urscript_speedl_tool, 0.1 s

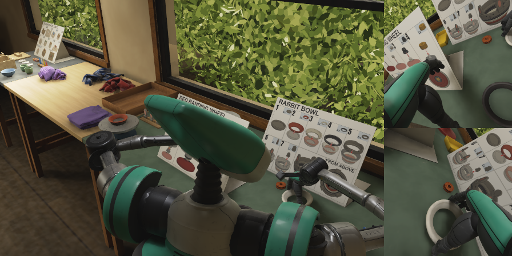R 319 875 1127, 0 100 3, -7 -3 100, 96, tips 15 -12 123, 21 107 124, 4 105 125, -12 103 122, -28 100 104. L 57 768 1147, 0 100 2, -37 1 -93, 96, tips 14 26 115, 21 -120 115, 4 -121 117, -13 -121 113, -27 -112 97. Base. Camera 1713, -3 45 89, 100 6 0

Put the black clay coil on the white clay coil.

speedl(in_tool([0.000, 0.000, 0.000, 0.00, 0.00, 0.00]), a=5) # right
rq_move(21) # right
set_thumb([0.000, 0.000, 0.000]) # right
set_index([0.000, 0.000, 0.000]) # right
set_middle([0.000, 0.000, 0.000]) # right
set_ring([0.000, 0.000, 0.000]) # right
set_little([0.000, 0.000, 0.000]) # right
speedl(in_tool([0.184, 0.079, 0.080, 0.03, 0.04, 0.53]), a=5) # left
rq_move(0) # left
set_thumb([0.000, 0.000, 0.000]) # left
set_index([0.000, 0.000, 0.000]) # left
set_middle([0.000, 0.000, 0.000]) # left
set_ring([0.000, 0.000, 0.000]) # left
set_little([0.000, 0.000, 0.000]) # left
set_base([0.000, 0.000, 0.00])
